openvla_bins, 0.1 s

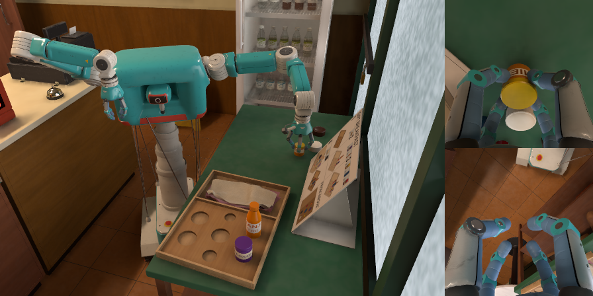R -413 -131 1343, 2 83 55, 91 21 -35, 32, tips 0 -22 123, 23 0 123, 0 23 123, -23 0 123. L 320 -5 1427, 4 83 56, -97 -11 22, 34, tips 0 23 124, 23 0 123, 0 -25 123, -25 0 123. Base. Camera 841, -3 -83 -55

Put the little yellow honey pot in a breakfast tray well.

128 128 128 128 128 128 65 128 128 128 128 128 128 128 128 128 128 128 128 121 124 122 128 135 133 40 128 128 128 127 128 128 128 129 128 128 128 128 128 128 128
